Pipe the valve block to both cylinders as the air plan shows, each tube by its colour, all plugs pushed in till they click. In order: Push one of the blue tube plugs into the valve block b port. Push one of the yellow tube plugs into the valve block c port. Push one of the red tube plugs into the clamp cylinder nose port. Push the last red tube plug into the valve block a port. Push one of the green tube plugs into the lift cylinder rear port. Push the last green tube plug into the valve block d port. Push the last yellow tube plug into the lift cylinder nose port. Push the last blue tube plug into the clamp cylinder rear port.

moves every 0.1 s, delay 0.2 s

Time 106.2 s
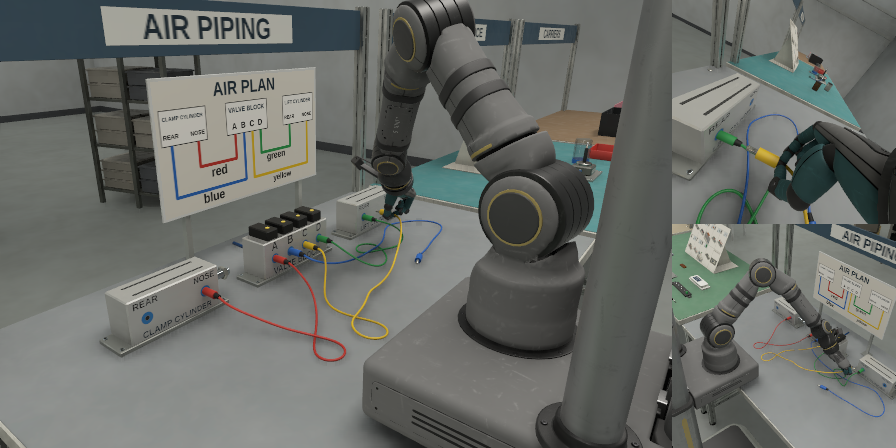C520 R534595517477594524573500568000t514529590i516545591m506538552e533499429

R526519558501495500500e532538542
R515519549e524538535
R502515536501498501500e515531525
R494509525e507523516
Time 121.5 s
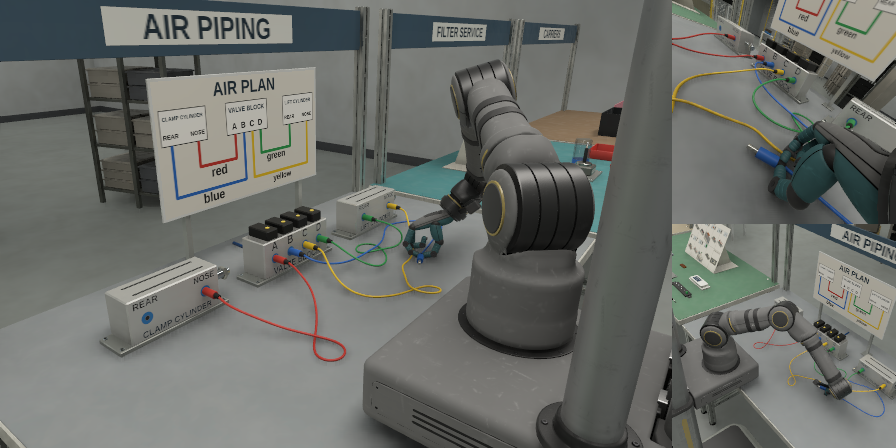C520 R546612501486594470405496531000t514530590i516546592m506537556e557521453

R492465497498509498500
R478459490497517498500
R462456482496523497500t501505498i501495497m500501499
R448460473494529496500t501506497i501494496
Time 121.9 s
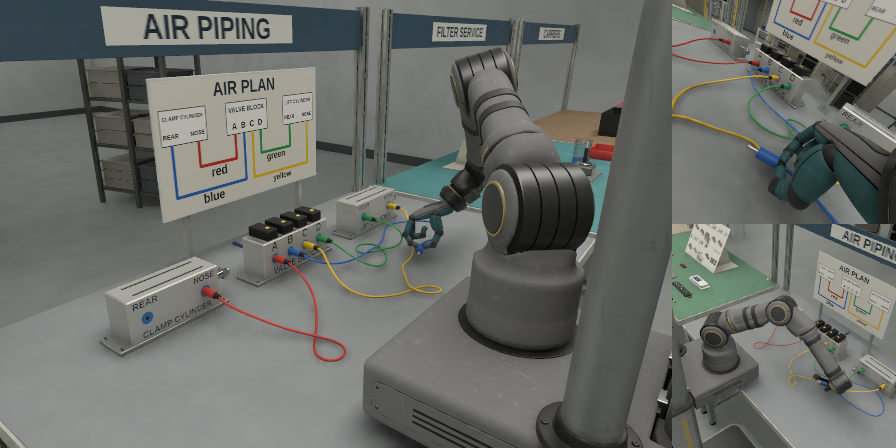C520 R545605500486594470406498535000t514529590i516546592m506537555e556516451

R440466465493531496500t501507497i501493496m500501499
R437475458493532496500i501492496
R436482453493533496500t501509496i501491495m500500499
R437489448493533496500
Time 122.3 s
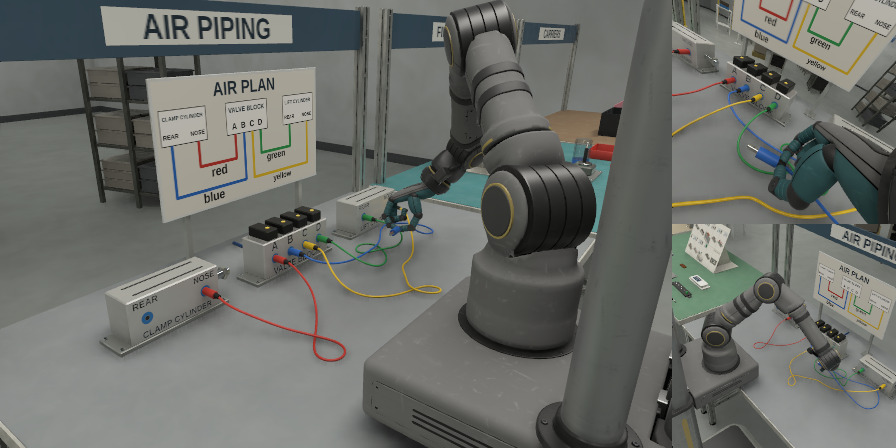C520 R530594493481593469420504560000t514530590i516546592m506538553e550501438

R438494445492533496500
R440498442492532496500t502509496
R443501442492532496500
R450502446493529496500
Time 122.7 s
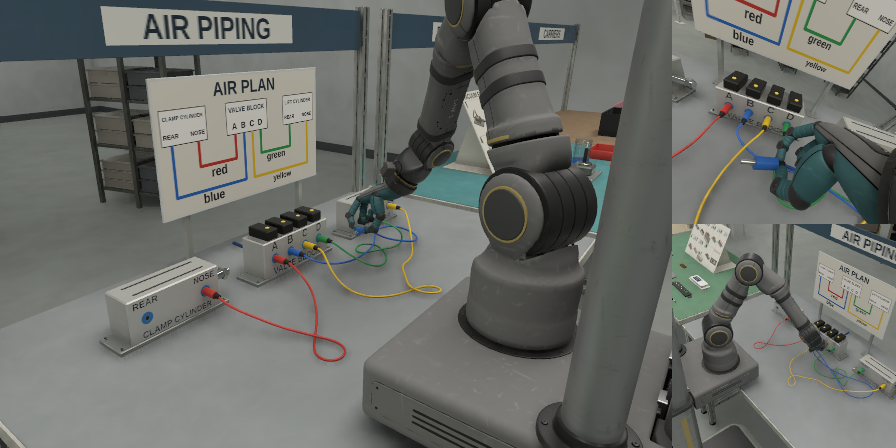C520 R511590478474592470445512583000t513531590i521544591m506538553e546489421

R457502452493525496500
R463502457494522497500
R466502462495520498500
R468502466495519499500
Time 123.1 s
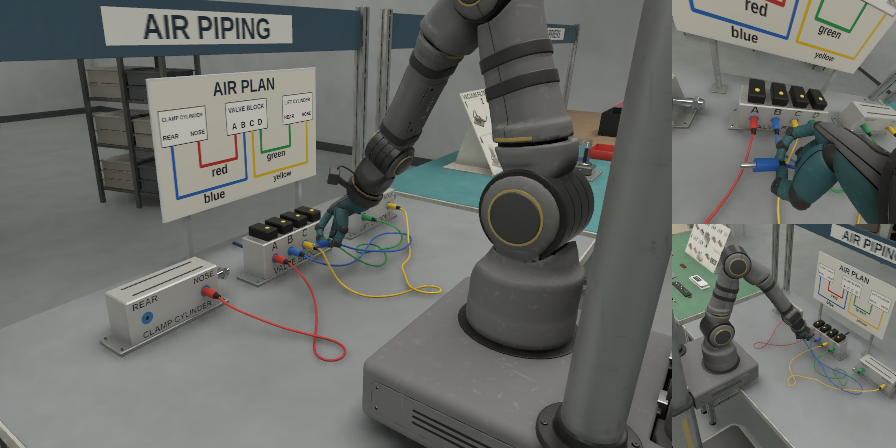C520 R496591462470591471472521594000t512531590i521544591m506538553e546484409

R470502468496518499500t503507497i495495497
R470502468495517499500t503504498i495497498
R466502461495520499500e466512445
R459502452494525498500i501494497e463521432
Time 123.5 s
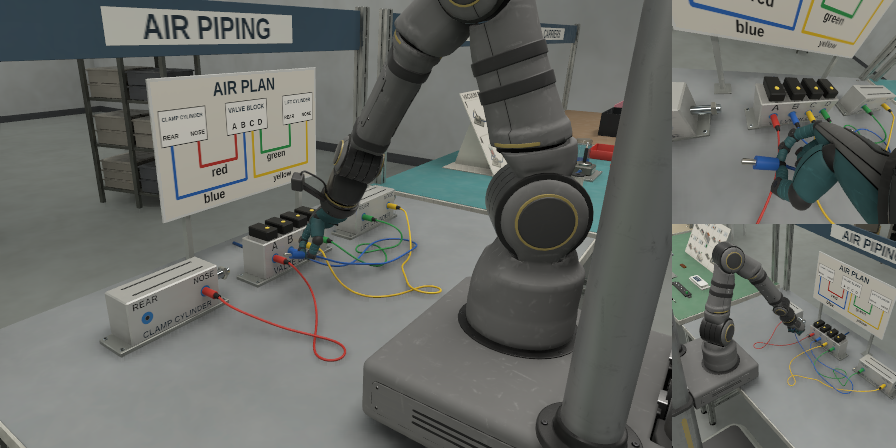C520 R487592452466590472491526596000t512531590i517545592m506538553e540484401

R452503444493529498500e463531421
R448504438492531498500t502507497i501493496e467540418
R447506437491532499500i501492496
R446508436490532499500t502508496i502491495
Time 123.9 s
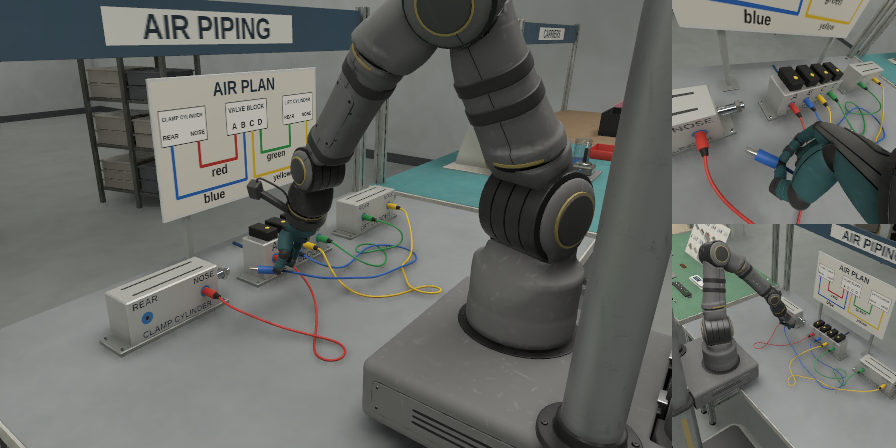C520 R475593438462589475515533593000t514530590i516546592m506538553e529489383

R446513438490532499500t502509496
R446519442490532499500t502510495i502490494
R450522452491528499500
R455523465492522500500
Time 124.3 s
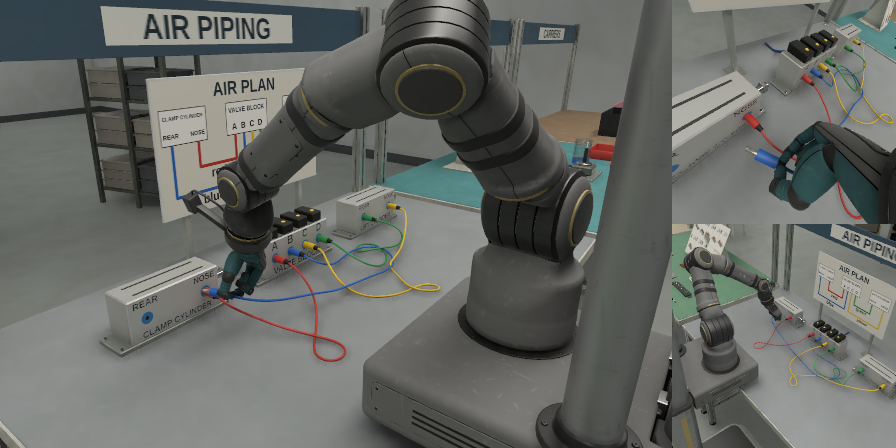C520 R458595420455587480544541580000t514530590i516545592m506538553e520503363

R464518482494515500500
R472512495
R482506502
Rt502508496i501492495
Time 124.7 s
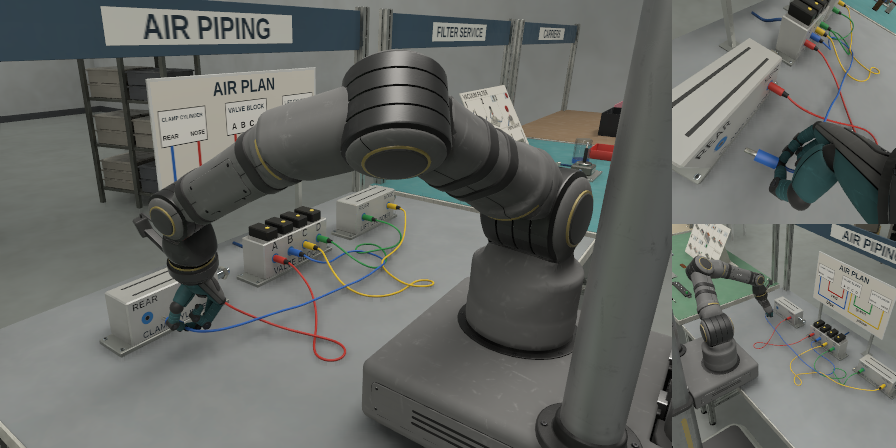C520 R444602409452586485561546564000t513530590i516545592m506538553e513515358

Rt502505498i501495497
hold
Ri500495497
Rm500500501
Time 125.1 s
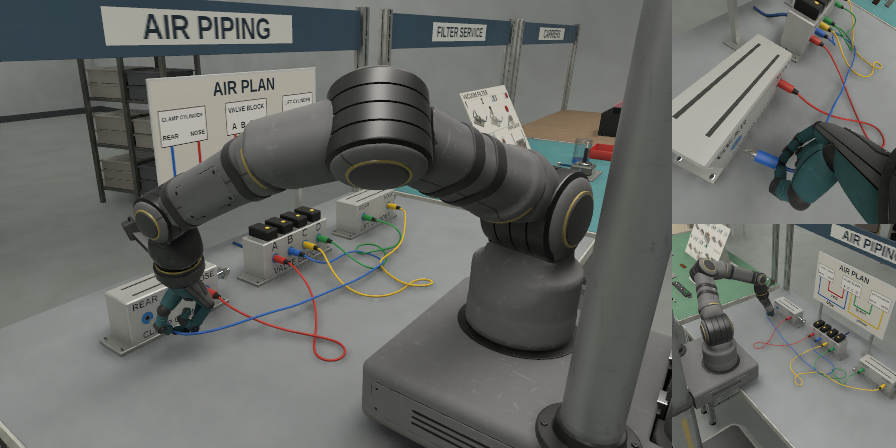C520 R441603410452586485563546563000t513530591i517545592m506538553e509518360

hold
hold
hold
R501499502
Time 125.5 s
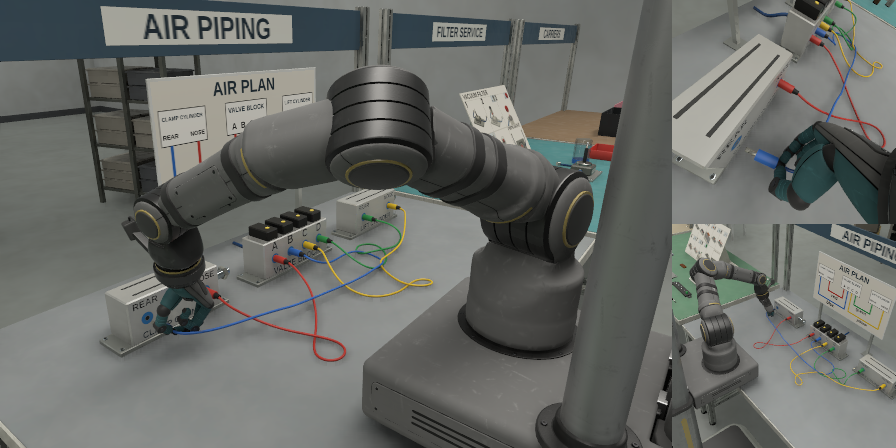C520 R441603410452586485562546563000t514529591i516545592m506538553e509518361

hold
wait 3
R496499502501503502500
R493499502502506503500
R492499503502506503500
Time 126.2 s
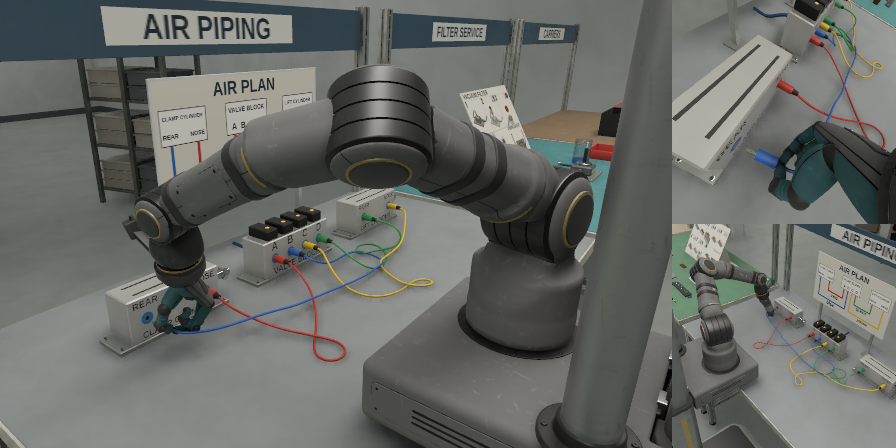C520 R441602410452586485562546563000t514529591i516545592m506538553e509518361

R494499503
R495499504501502501500
R495499505
R494500505
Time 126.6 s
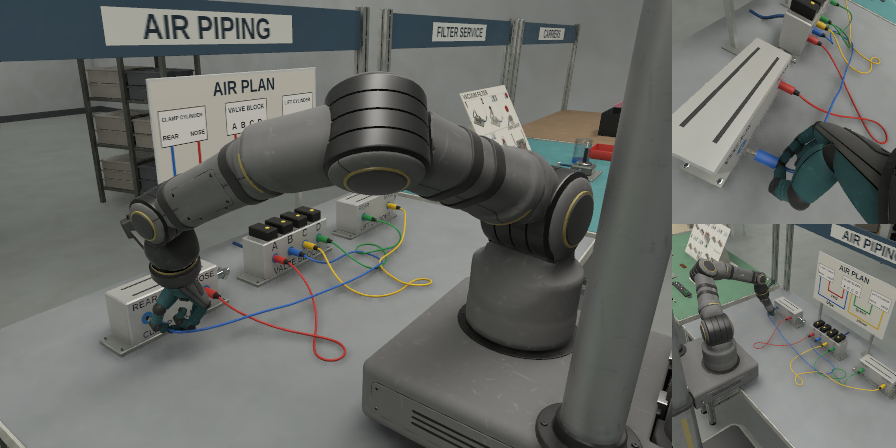C520 R439602411449585489564547560000t514529591i516545592m506538553e509520360

R494500505
hold
hold
R498499503t502506497i501494496
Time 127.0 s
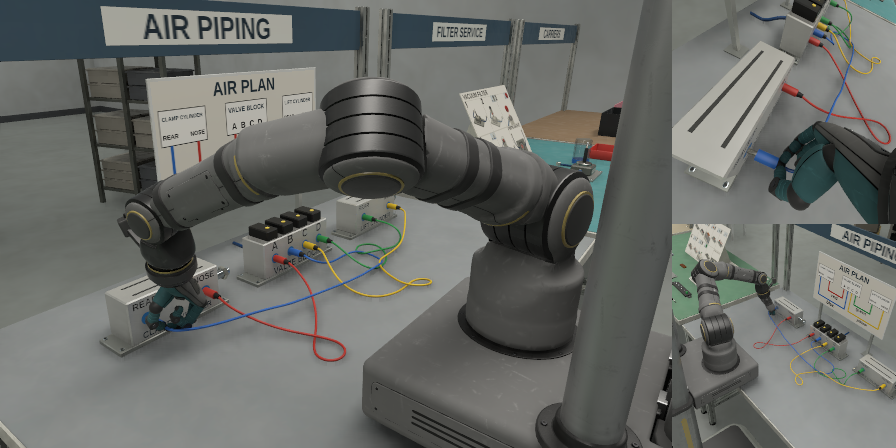C520 R437602412449585490565547560000t514529591i516545592m506538553e508521361

Rt502507497i501493496m500500499
Rt502508496i501492495
Rt503509496i502491495
Rt503510495
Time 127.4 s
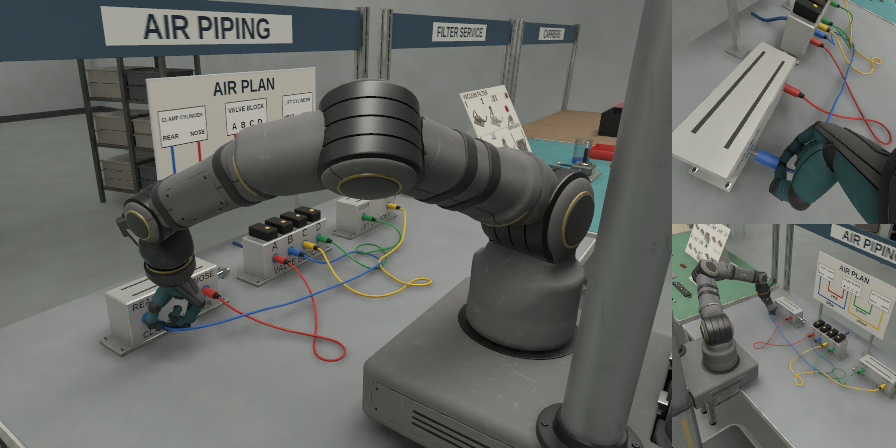C520 R437602412449585490565547560000t513530590i516545592m506538553e507521361

Ri502490494
R497500503
R495500505t503510495
R493500507
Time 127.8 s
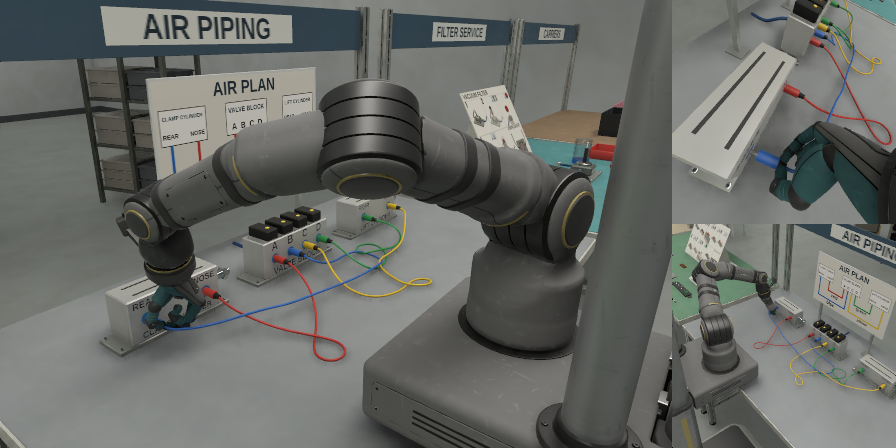C520 R437602412448585490565547560000t513530590i516545592m506538553e507521361

R492500507
R491500508
R490500509
hold
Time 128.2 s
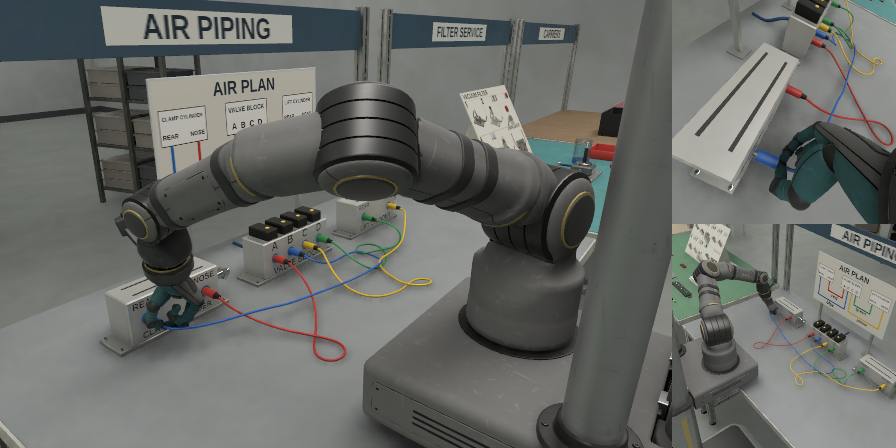C520 R436602413449585490565547560000t513530590i517546592m506538553e506522362

hold
hold
hold
R498499503
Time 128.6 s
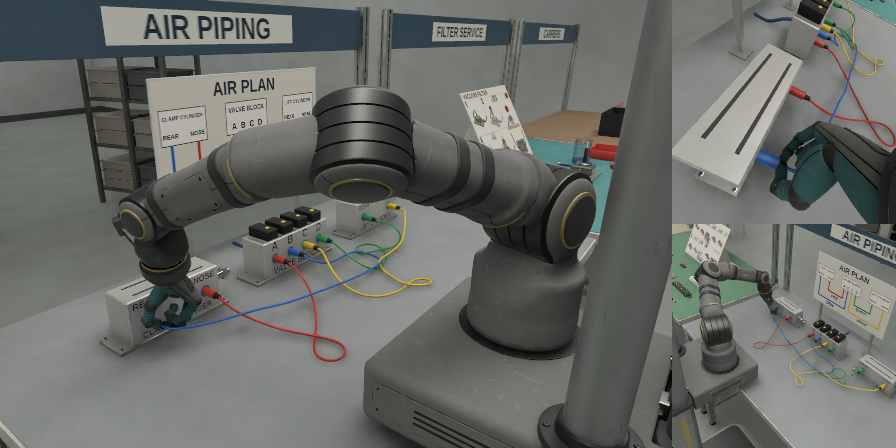C520 R435603414449585489565546560000t513530590i516546592m506538553e505523364

R500498500
R502498499
R504498498
hold
R503499499t502509496i501491495
